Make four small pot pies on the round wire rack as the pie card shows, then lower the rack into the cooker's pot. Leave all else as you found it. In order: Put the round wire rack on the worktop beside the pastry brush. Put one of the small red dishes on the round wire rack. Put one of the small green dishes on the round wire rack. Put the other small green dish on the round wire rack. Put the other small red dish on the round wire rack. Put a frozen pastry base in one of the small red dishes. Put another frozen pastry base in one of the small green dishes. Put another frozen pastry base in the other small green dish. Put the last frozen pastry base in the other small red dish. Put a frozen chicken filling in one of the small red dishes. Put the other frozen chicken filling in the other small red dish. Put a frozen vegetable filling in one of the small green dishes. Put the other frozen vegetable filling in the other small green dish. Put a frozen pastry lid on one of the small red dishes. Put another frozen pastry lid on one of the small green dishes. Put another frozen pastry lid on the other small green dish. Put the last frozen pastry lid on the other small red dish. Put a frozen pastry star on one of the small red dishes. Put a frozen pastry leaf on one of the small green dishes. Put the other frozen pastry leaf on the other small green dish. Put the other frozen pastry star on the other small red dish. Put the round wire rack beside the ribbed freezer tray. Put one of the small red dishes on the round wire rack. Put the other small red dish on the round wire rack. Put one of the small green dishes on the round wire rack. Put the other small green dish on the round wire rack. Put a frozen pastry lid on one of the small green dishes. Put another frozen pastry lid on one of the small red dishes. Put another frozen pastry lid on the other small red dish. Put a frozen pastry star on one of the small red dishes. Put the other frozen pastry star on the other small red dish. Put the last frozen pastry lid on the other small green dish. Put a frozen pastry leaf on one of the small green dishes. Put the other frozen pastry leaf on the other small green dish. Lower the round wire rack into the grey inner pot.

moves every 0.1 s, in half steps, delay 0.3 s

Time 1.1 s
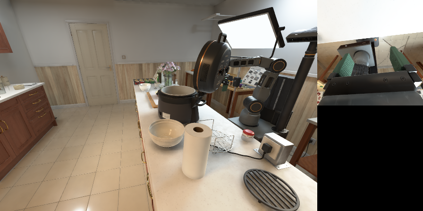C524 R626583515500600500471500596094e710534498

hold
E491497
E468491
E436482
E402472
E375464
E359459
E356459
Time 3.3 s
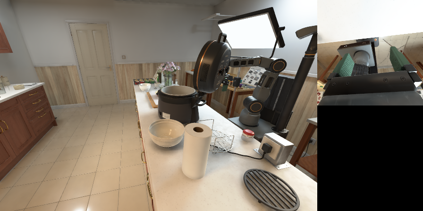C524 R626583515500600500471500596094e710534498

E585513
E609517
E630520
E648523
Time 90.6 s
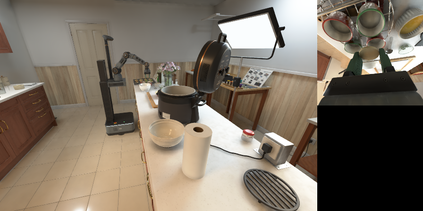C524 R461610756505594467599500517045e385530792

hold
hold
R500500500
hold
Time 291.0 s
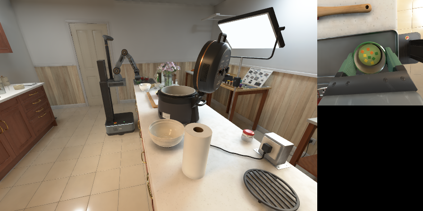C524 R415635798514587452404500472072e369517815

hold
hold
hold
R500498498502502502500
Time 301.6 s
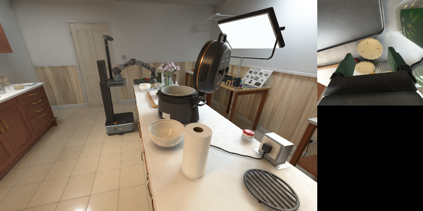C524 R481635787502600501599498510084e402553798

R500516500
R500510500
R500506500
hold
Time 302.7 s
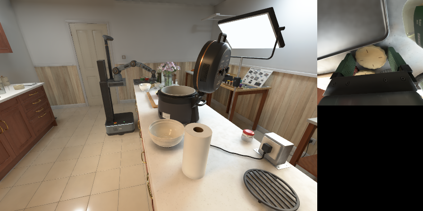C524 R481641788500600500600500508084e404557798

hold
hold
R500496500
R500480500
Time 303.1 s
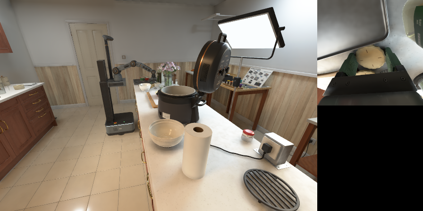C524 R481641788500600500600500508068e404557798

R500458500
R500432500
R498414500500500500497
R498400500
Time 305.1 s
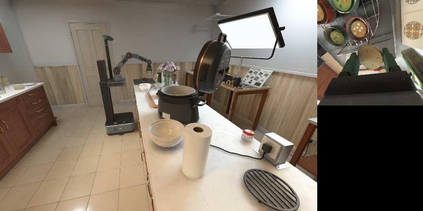C524 R457607838492600504599508508060e383527820

R461516583503500506500
R470524566
R481528544
R491520520
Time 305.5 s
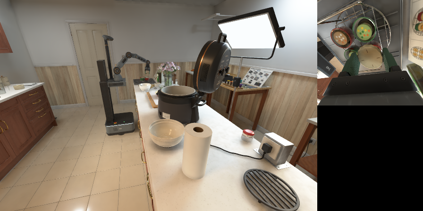C524 R448609858489599506599511508060e380527828

R497506505
hold
hold
R502512500
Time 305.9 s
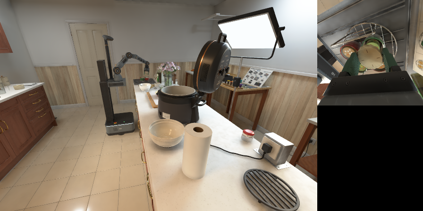C524 R444614866488599506599512508060e380528831

R502522500502498502500
R502530500
R502528500500500500500
R500522500
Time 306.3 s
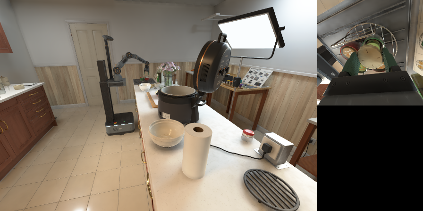C524 R444615866487599507599512509060e381529831

R500514500500500500517
R500508498
hold
R500500500
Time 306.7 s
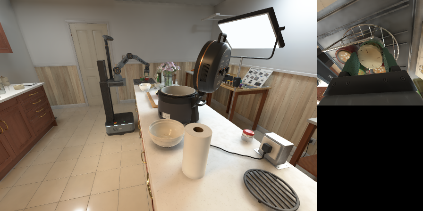C524 R444620866487599507599512509060e383531832

hold
hold
R500496500
R502474498500502500500
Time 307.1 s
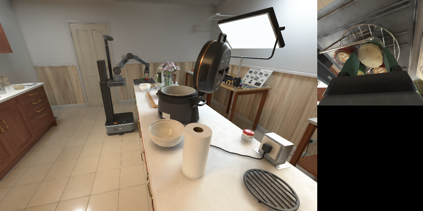C524 R444621866487599507599512509072e383531832

R503452491500506500500
R508442472498516500500
R513446455496526501507
R517458445496534501500
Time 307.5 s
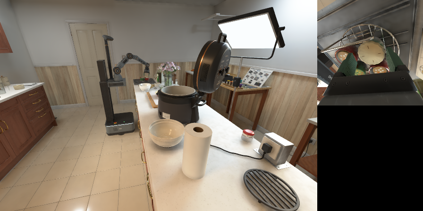C524 R445618865487599507599512508077e381529831

R519474442498536500500
R519486442498536500500
R519494440496538501500
R519498440496538499500
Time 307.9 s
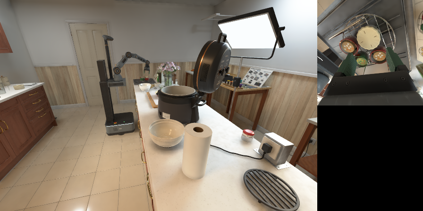C524 R448608856488599508598512488084e379525825

R521500442496536499500
R519500442496536501500
R519504440496538501500
R519506440496536501500
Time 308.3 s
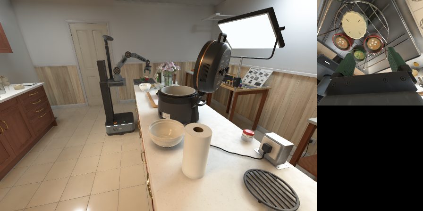C524 R451606843491599509591512461084e380525820

R519506440496536501500
R521506440498536498500
R521508440498538498500
R519510442496538501500
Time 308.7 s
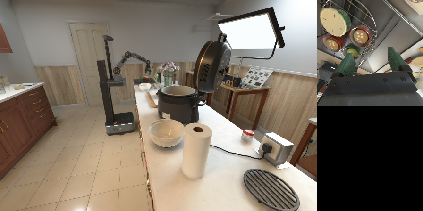C524 R455607831493599508578511438084e381525815

R519512442496536501500
R519512440496536499500
R519510440496536499500
R519512440496536501500
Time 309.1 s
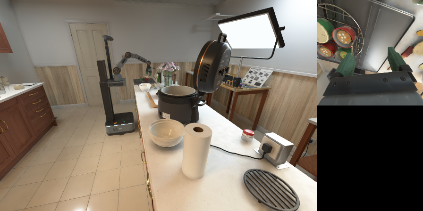C524 R459609818495600508558509419084e384527810

R521512440496538501500
R519514440498538500500
R519514440498536498500
R519516440496536499500
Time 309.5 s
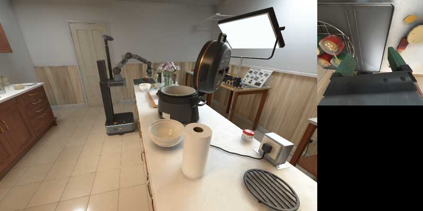C524 R464611806497600506534507406084e387530805

R519516442496538501500
R519518440496538501500
R519518440496536499500
R519522440496536499500
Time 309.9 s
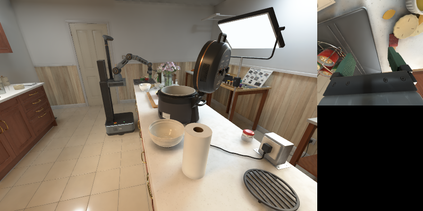C524 R467615793499600505507505400084e390534800

R519524440498538500500
R519530440498536500500
R519536442496534499500
R515542455496528499500
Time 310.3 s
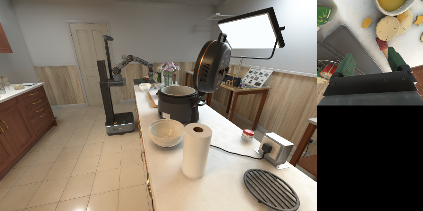C524 R471619780500600502480502402084e394541794

R509544470498520498500
R505528483500510500500
R501510494
hold
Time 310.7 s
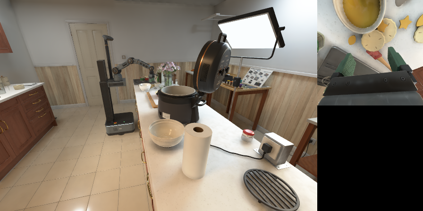C524 R475627769500600500458500409084e398549790

hold
hold
hold
R502518500
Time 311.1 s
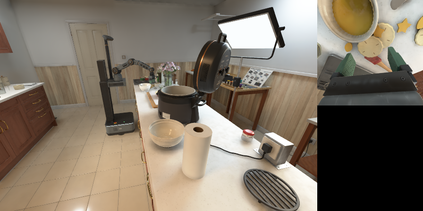C524 R475629768500600501455500411084e398550789

R502534500498500500500
R502540500
R502532500
R500522500
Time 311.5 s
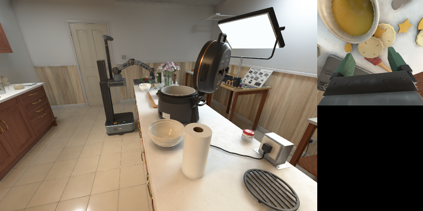C524 R475633768500600500455500411084e399552789

R500516500
R500512500
R500508500
hold
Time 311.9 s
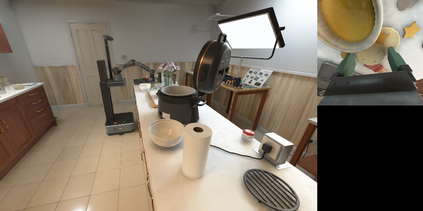C524 R475638768500600500455500411084e400554789

hold
R500500500500500500474
hold
hold
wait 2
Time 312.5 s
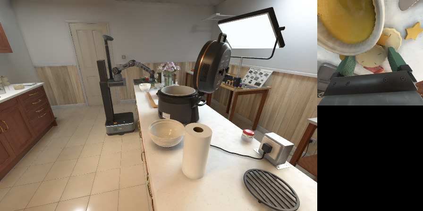C524 R475639768500600500455500411084e401555789

hold
R500496500
R498478500
R497456505
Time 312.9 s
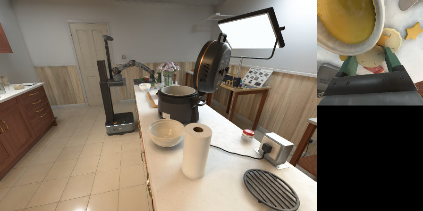C524 R475639768500600500455500411067e401555789

R490436516
R483424531500502500500
R470424551500504500500
R461434569
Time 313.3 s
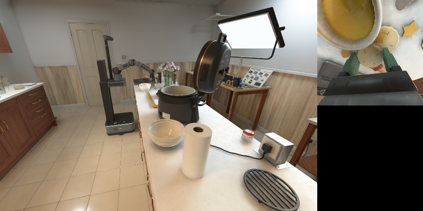C524 R475633769500600500455500411061e398550790

R453448583500504500500
R449458587
R448468590500504500500
R448474591502504502500
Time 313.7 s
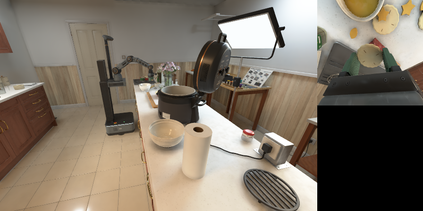C524 R468618780500600499453500412060e390534797

R448480591502504502500
R446482594500504502500
R447486596500504500500
R447488596500504500500
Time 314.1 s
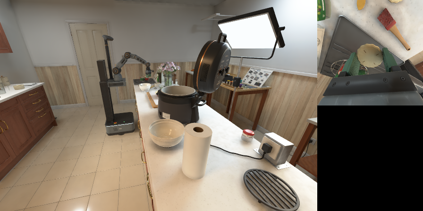C524 R457612799500600500451500413060e380523806

R446492594500504502500
R446494594502504502500
R447496596502506500500
R447496596
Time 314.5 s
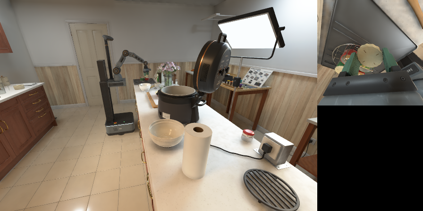C524 R446609819501600499448500415060e371517813

R444500594500504502500
R446504594500504502500
R450514589500504502500
R454524580502504500500
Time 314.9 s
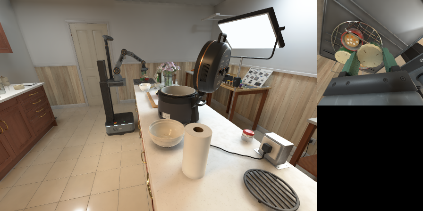C524 R435608839501600500445500416060e364514819

R469534558
R481538533
R494526513
R499510504
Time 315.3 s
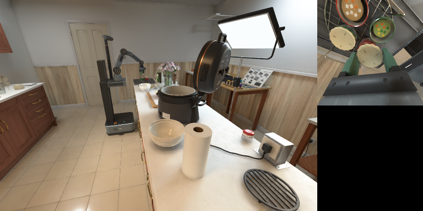C524 R425611857501600500443500418060e362515825

hold
hold
R502512500
R504524497
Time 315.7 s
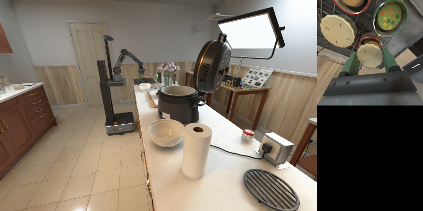C524 R423616860501600500443500418060e363516826

R504530497
R502528498
R500522500
R500514500500500500517
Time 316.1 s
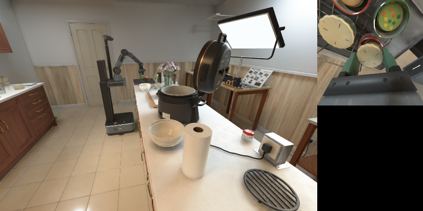C524 R424619860500600500443500418060e365517827

R500506500
hold
hold
hold
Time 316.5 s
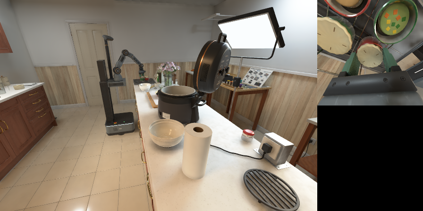C524 R424623860500600500443500418060e367518828

hold
R500496500
R500474500
R501448496500498500500
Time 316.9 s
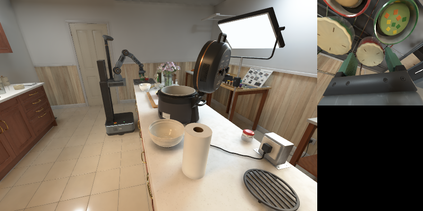C524 R424623860500600500443500418077e367518828

R506432475500494500500
R514432451498486502505
R521448432498476502500
R524468421500466500500
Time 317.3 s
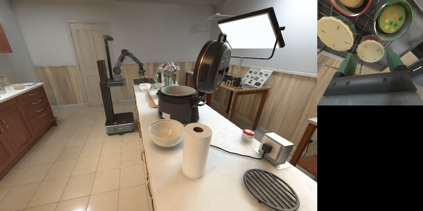C524 R424616859501600500444500417077e363515825

R524482413500462500500
R526486411500462500500
R526492411498462500500
R526494413498462500500
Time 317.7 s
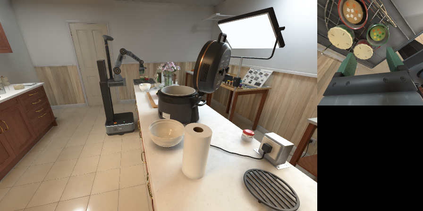C524 R428606844500600500461500408082e360512818

R526496413500462500500
R526498413500462498500
R526502411498460498500
R528504412498460500500
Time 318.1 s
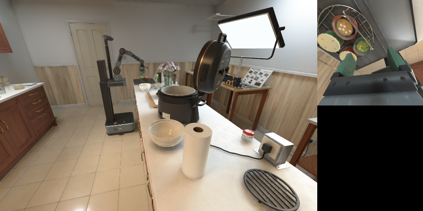C524 R434604825500600500488500401082e361512812

R531506414498462502500
R531510416499464504500
R530512420496464511500
R526512423492466515500
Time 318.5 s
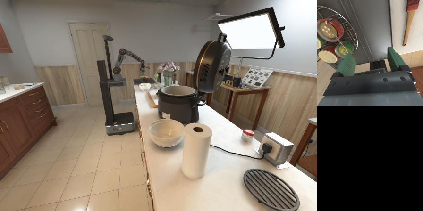C524 R439605807500600500517500401082e366514807

R526512423490466516500
R524512423490466516500
R524514423490466516500
R526516423490466514500
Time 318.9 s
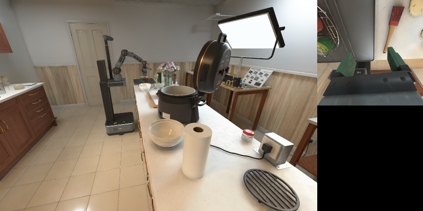C524 R445607790491600496541500409082e375520801

R526516423488466512500
R524518423486466512500
R522522422486466512500
R522524422486468512500
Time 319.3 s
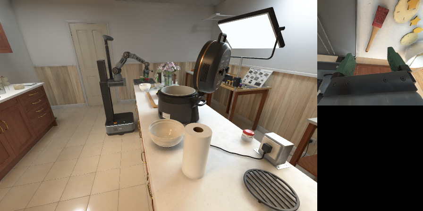C524 R450610773483598487563501422082e384528796

R522526423485468510500
R520528424483466509500
R518532424483466507500
R516536426483466507500
